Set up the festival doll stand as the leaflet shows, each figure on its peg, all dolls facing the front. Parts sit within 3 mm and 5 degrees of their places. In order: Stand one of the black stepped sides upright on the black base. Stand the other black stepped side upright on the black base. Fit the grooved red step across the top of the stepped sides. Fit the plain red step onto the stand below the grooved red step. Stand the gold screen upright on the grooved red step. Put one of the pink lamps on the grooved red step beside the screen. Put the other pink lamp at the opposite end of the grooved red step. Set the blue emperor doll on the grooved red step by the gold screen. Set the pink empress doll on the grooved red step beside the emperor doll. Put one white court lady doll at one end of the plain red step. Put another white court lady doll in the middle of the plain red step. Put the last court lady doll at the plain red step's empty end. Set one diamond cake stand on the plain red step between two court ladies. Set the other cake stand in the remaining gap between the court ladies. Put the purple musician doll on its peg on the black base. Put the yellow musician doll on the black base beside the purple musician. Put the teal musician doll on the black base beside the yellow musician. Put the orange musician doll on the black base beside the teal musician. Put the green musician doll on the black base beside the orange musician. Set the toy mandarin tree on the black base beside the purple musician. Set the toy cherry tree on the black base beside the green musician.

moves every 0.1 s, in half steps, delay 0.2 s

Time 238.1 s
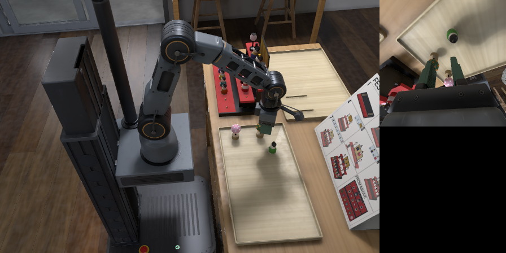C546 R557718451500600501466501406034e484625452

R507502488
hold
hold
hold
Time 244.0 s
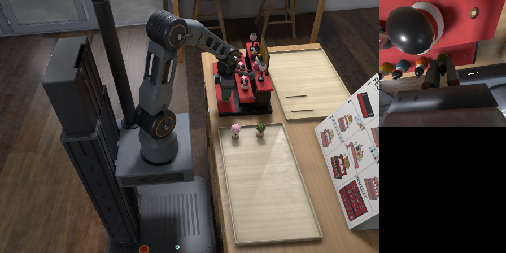C546 R524727513499600500502500400017e475624469

hold
R500500500
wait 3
R500500500500500500510
R500500500500500500508
hold
hold
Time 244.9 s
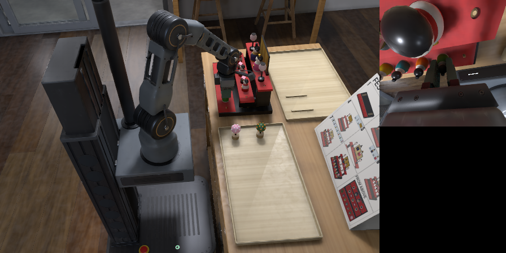C546 R524727513499600500502500400019e475624469

R500496500
R500486500
R503476497
R506470490500504500500
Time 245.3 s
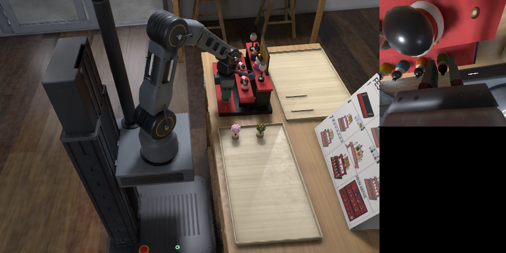C546 R523726513499600500502500400025e474624468

R514468475500512500500
R527472453500524500500
R539478431500536500527
R549488412500546500500
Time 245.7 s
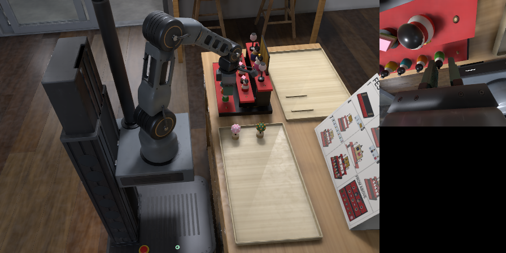C546 R527719507500600501492501400025e471623464

R556494402498554501500
R561500395498556501500
R561502395498556499500
R559502397498554499500
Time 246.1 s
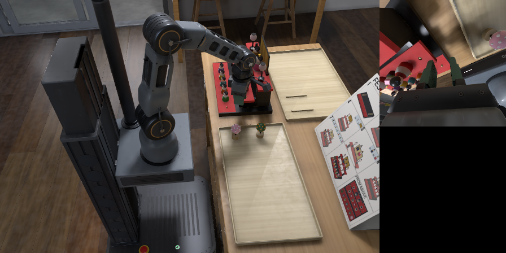C546 R537717490499600501460500409034e472622460

R554504409498548499500
R542506426498540499500
R530506449499528498500
R517504473500514500500
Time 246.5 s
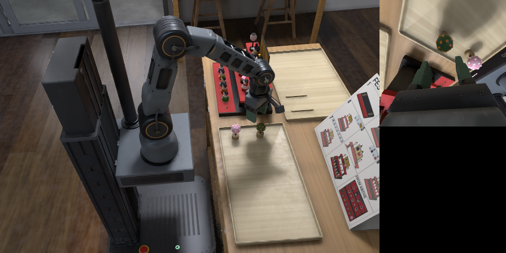C546 R549718468500600500428500430052e478623457

R507502488498506501500
hold
R502500499
hold
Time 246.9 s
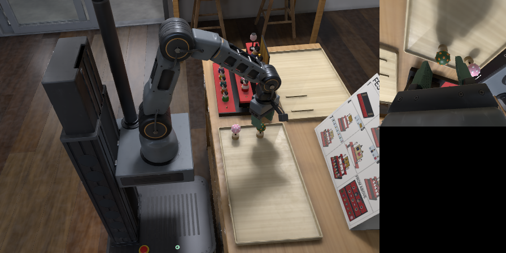C546 R552719463500600500421500438052e481624455

hold
hold
R500504500
R500510500
R500520500
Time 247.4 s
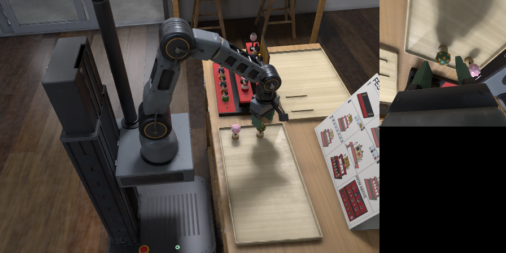C546 R553719463500600500421500438052e481624455

R500530500
R500534500
R500534500
R500526500
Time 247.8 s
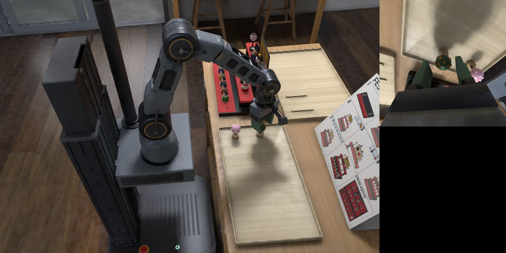C546 R553724463500600500421500438052e484625455

R500516500502500499478
hold
hold
hold
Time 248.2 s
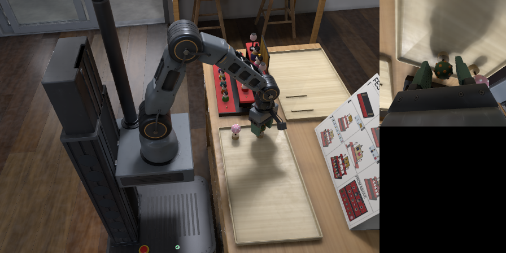C546 R553729463500600500421500438052e487626456

hold
hold
R500498500
R499486502
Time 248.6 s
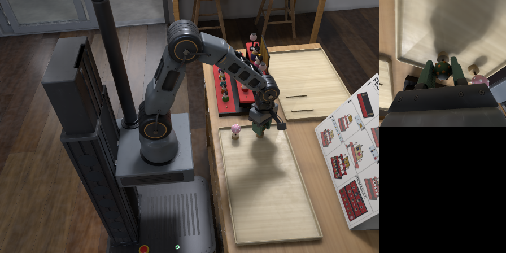C546 R553729463500600500421500438035e487626456

R496470507500498500494
R485458521500494500500
R473454536500490500500
R455450558498484501500
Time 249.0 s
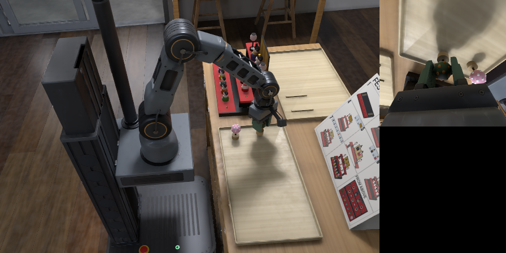C546 R551723465500600500423500437035e482625456

R444450577500480500500
R440452593500476500500
R440458601501474502500
R444470606501472502500
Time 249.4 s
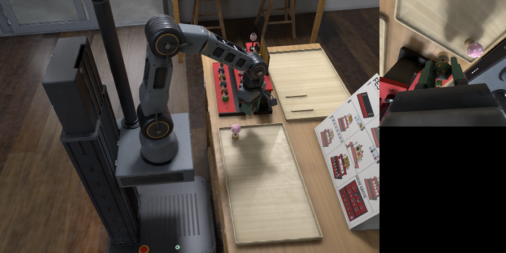C546 R540712481501600499433500426034e470621457

R447480612501472502500
R454488614502474501500
R460494614502474501500
R465498617501472502500
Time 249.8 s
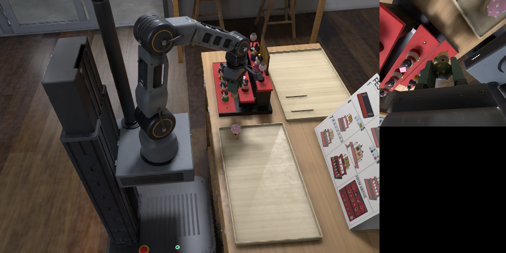C546 R528707505501600500449500414034e466621460

R470500620500472500500
R479502622502474499500
R483504623502474501500
R490506623501472502500
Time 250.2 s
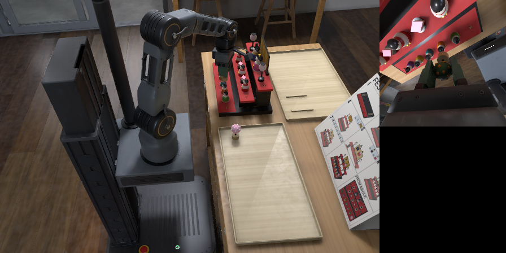C546 R522706531501600499468500405034e472624471

R496508623502472499500
R501512620502474499500
R506516614502476499500
R508528597500478500500
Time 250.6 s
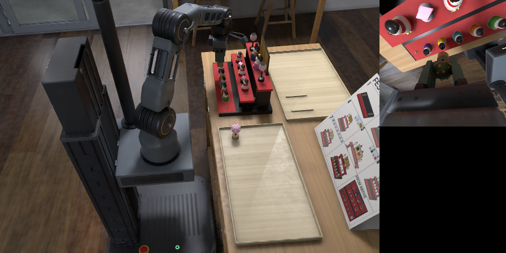C546 R520707554500600500486500401034e477630484

R508538577500482500500
R507542550502490499500
R507542525502496499500
R505538509
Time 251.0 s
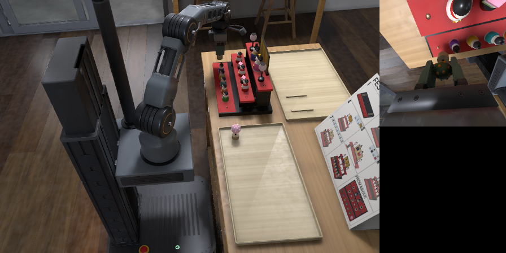C546 R521715574500600499501499400034e482644502

R501532504
R500518500
hold
R501502498500498500500
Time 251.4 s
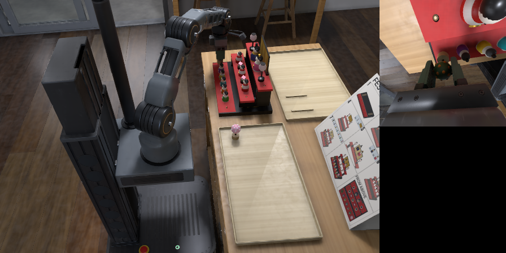C546 R522721576500600500501500400034e483646504

hold
R500500500
hold
hold
hold
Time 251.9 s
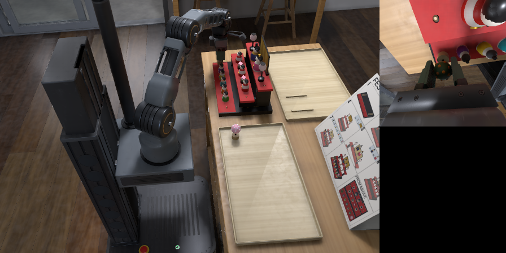C546 R522721576500600500502500400034e484647504

R500500500502500499500
R500502500
R502504499502500499500
R502506499504500499500
R500506500
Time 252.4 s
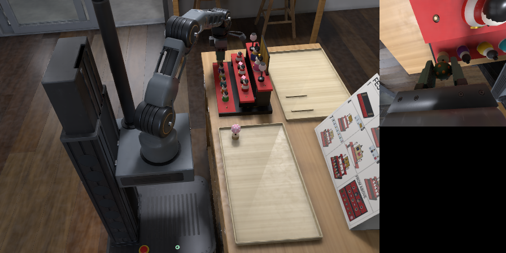C546 R522722576501600501502501400034e483646504

R500504500
R500506500
R500508500
R500508500
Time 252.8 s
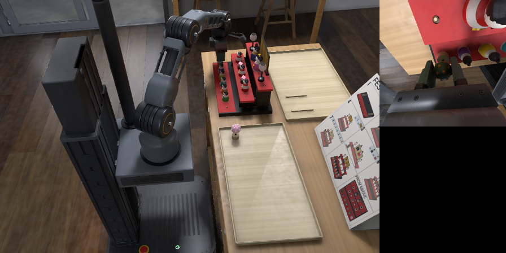C546 R522723576501600502502502400034e484646504

R500506500
R500506500
R499506498
R499504498
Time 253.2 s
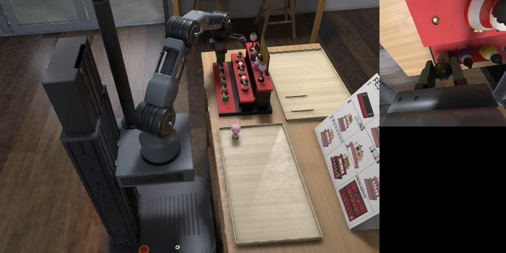C546 R522725576501600502502502400034e484647504

R500502500
hold
hold
R500502500500500500510
R500502500500500500508
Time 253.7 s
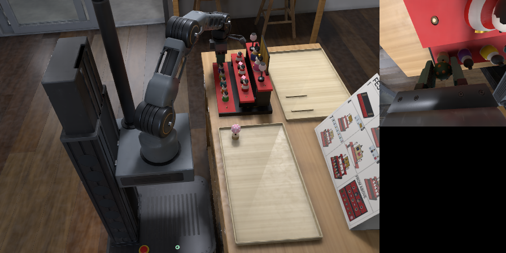C546 R522725576501600502502502400034e484647505

hold
hold
hold
hold
R500492500
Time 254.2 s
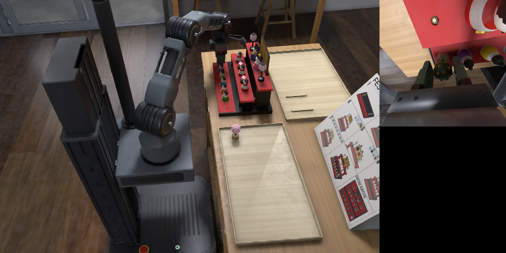C546 R522726576501600502502502400042e484647505

R500478500
R501466496
R501460489500502500500
R502462470501506502500
